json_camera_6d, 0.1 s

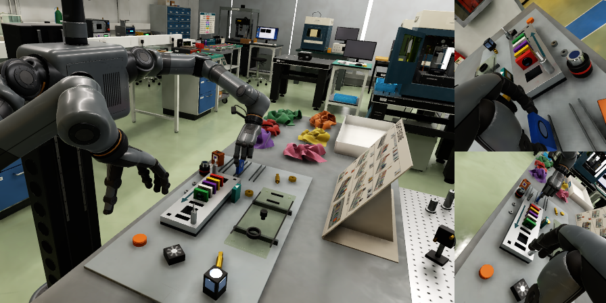R -197 91 654, -8 92 39, 53 -29 79, 96, tips 17 -13 122, 29 106 123, 6 107 125, -18 107 121. L 52 33 1138, -7 91 40, 28 -37 89, 24, tips 15 -17 123, 26 -71 124, 6 -44 66, -13 -41 58. Base. Camera 545, 7 -91 -40
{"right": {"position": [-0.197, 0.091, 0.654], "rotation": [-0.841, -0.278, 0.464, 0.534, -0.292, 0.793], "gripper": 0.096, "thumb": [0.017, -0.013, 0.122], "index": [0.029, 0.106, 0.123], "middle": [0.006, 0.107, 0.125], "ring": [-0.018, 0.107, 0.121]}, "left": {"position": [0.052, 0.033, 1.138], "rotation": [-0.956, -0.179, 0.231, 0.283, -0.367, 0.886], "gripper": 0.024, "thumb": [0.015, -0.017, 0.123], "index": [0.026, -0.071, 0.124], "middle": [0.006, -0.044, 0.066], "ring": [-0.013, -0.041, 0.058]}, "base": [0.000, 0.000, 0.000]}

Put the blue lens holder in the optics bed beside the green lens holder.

{"right": {"position": [-0.197, 0.091, 0.654], "rotation": [-0.841, -0.277, 0.464, 0.534, -0.293, 0.793], "gripper": 0.096, "thumb": [0.017, -0.013, 0.122], "index": [0.029, 0.106, 0.124], "middle": [0.006, 0.107, 0.125], "ring": [-0.018, 0.107, 0.121]}, "left": {"position": [0.046, 0.023, 1.121], "rotation": [-0.974, -0.153, 0.167, 0.213, -0.379, 0.900], "gripper": 0.009, "thumb": [0.019, -0.036, 0.120], "index": [0.025, -0.053, 0.120], "middle": [0.006, -0.044, 0.065], "ring": [-0.013, -0.042, 0.057]}, "base": [0.000, 0.000, 0.000]}
